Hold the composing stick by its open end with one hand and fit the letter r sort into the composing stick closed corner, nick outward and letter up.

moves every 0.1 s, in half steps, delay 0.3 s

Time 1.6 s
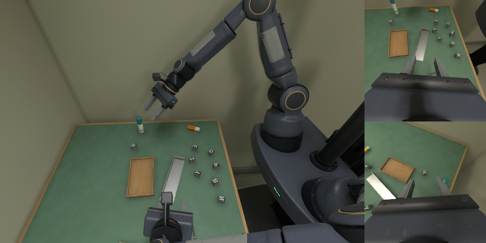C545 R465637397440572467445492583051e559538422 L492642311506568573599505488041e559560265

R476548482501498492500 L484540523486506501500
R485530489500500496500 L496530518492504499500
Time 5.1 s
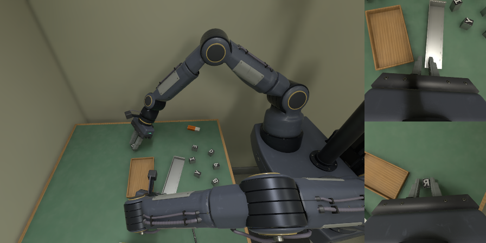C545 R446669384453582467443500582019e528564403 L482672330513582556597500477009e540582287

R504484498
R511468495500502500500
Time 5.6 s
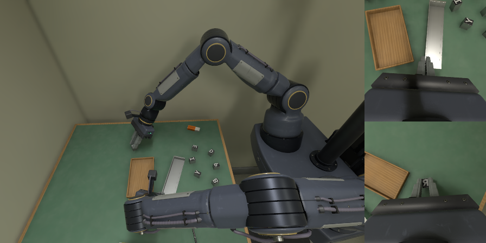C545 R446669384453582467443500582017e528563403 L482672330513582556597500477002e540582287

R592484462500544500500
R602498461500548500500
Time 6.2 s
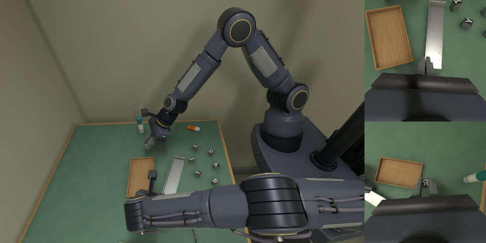C545 R465659376445582483472500596017e541547400 L482672330513582556597500477002e540582287

R597504467500546500500
R570516476502534500500
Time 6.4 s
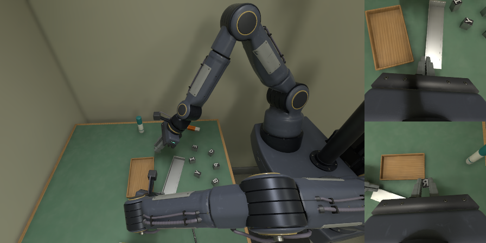C545 R476659373443582494490501599017e544545401 L482672330513582556597500477002e540583287

R543530488502522500500
R516532497500510498500
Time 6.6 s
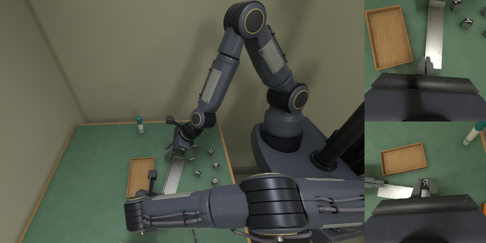C545 R488659368442582504508501600017e546543397 L482672330513582556597500477002e540583287

R506524501
R502512502
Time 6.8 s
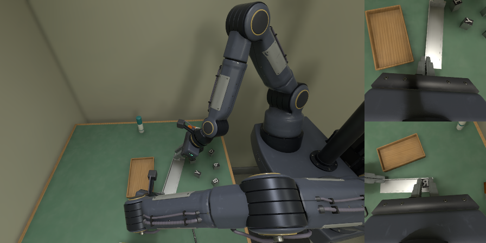C545 R496660366443581512521500598017e546543391 L482672330513582556597500477002e540583287

hold
R500498500
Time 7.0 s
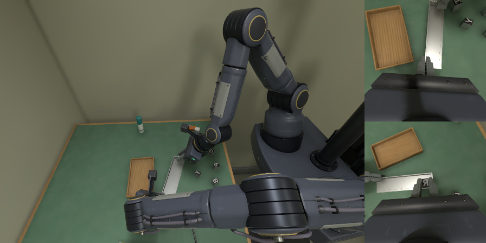C545 R498664365444582515525500597017e543546388 L482672330513582556597500477002e540583287

hold
hold
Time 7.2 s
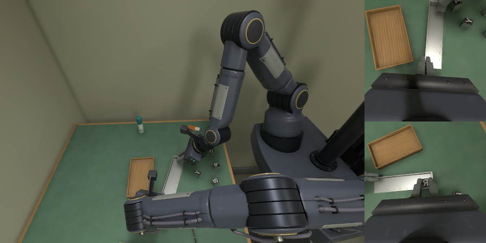C545 R498666365445582515525500597017e542547388 L482672330513582556597500477002e540582287

hold
R496504504
R487510509500500502500
R483512512
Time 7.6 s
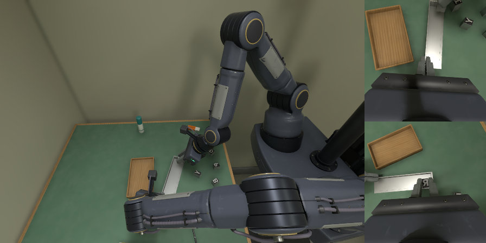C545 R497666366445582514525500597017e542547388 L482672330513582556597500477002e540583287

R485510513
R491506511
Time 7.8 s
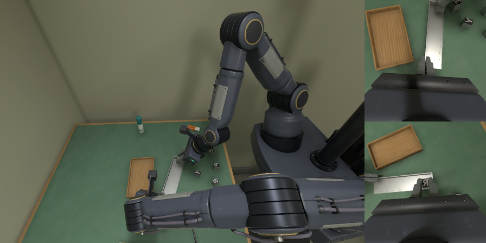C545 R497667366445582514525500597017e542547388 L482672330513582556597500477002e540583287

R495502508
R497500506
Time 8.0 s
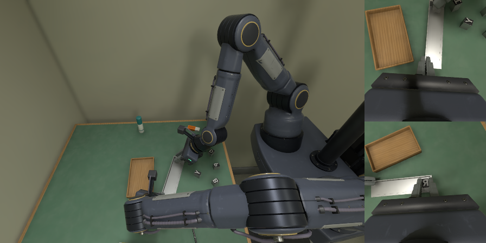C545 R494668367444582514525500597017e540548388 L482672330513582556597500477002e540582287

R497500506
R497500506
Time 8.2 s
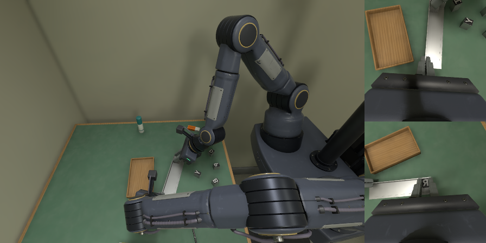C545 R493669368444582514525500597017e540549389 L482672330513582556597500477002e540582287

R497502506
hold
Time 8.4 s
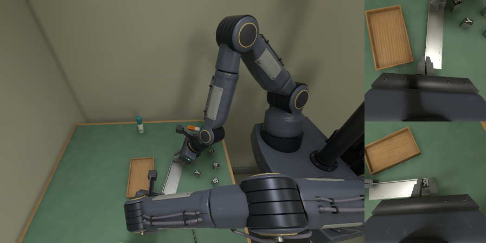C545 R493669369444582514525500597017e540549389 L482672330513582556597500477002e540583287

hold
R502498500
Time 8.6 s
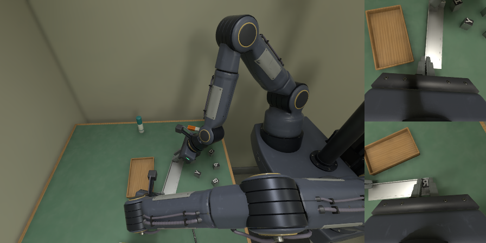C545 R493669369444582514525500597017e539549390 L482672330513582556597500477002e540583287

hold
hold
hold
R502498500500500500515
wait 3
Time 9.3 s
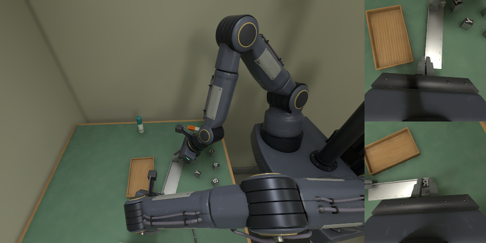C545 R493669369444582514525500597017e540549390 L482672330513582556597500477002e540582287

hold
hold
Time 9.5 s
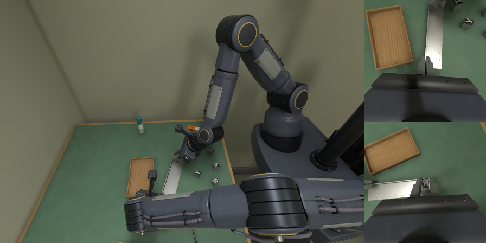C545 R493669369444582514525500597028e540549390 L482672330513582556597500477002e540582287

R502500500 L502500500500500500518
hold
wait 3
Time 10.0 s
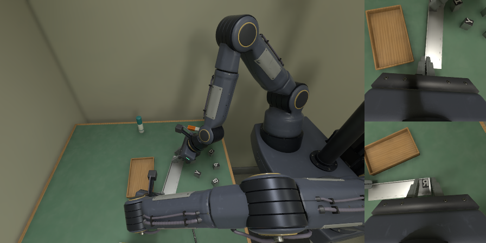C545 R493669369444582514525500597032e540549390 L482672330513582556597500477002e540582287

hold
R502494500 L502492498
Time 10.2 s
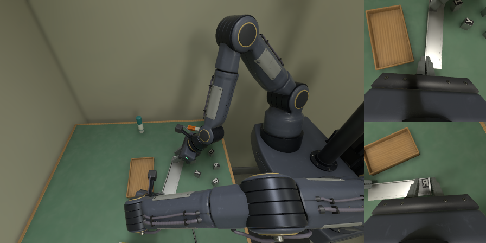C545 R493669369444582514525500597032e539549390 L482672330513582556597500477009e540582287

R506486501 L500482496
R512470499 L499466490
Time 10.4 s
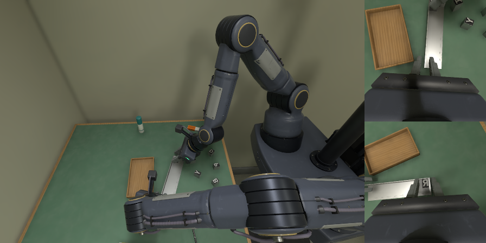C545 R493669369444582514525500597032e539549390 L482672330513582556597500477020e540583287

R520448496 L498446482
R529432493 L497430472
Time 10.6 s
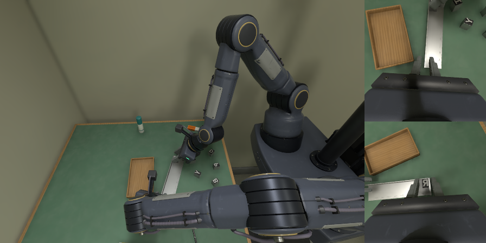C545 R493668369444582514525500597032e540549390 L482672329513582556597500477020e540582287

R537422491 L493422463
R539426492 L493426463
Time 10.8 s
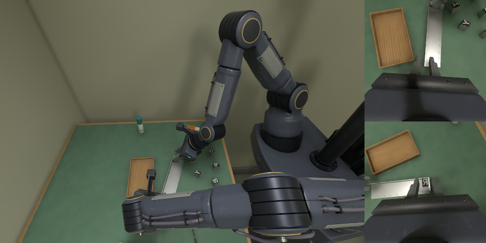C545 R494665369444582514525500597032e542547391 L481668328513582556597500477020e541581286

R535436491 L495436469
R527452494 L496450476
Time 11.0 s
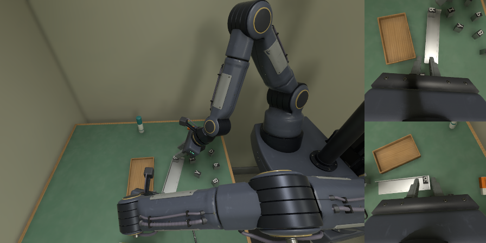C545 R498657368444582514525500597032e547542393 L481660325513582556597500477020e542577285

R516468495 L499468484
R508482497 L499480492
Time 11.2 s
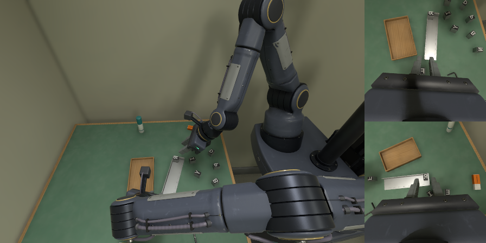C545 R501651368444582514525501597032e554537396 L480654322513582556597500477020e544574283

R504492500
hold
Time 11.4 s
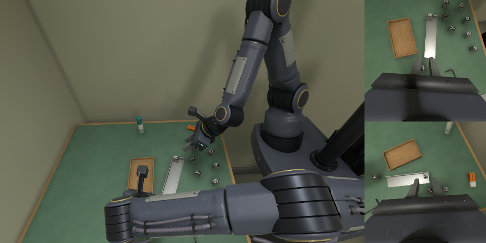C545 R504645367444582514525500597032e559534399 L479648318513582556597500477020e545572282

hold
hold
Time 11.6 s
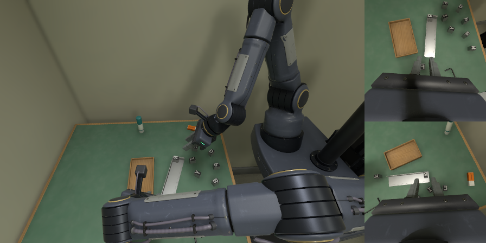C545 R504643366444582514525500597032e561533399 L479646318513582556597500477020e545572282

hold
hold
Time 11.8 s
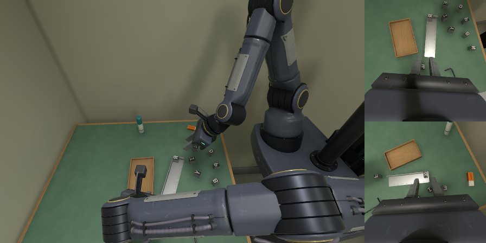C545 R504643366444582514525500597032e561533400 L479646318513582556597500477020e545572282

hold
hold
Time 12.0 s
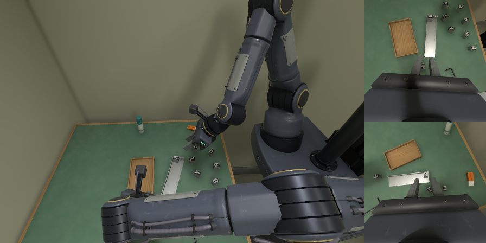C545 R504643367444582514525500597032e561533400 L479646318513582556597500477020e545572282

hold
hold
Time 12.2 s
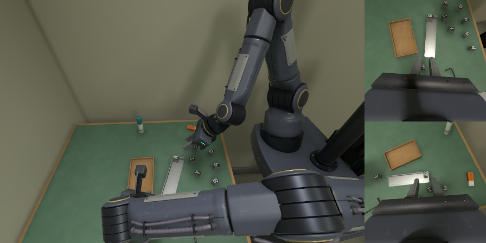C545 R504643367444582514525500597032e561533400 L479646318513582556597500477020e545572282

hold
hold
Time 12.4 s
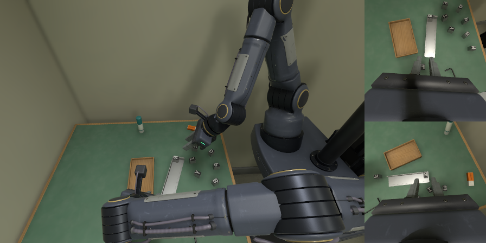C545 R504643367444582514525500597032e561533400 L479646318513582556597500477020e545572282

done
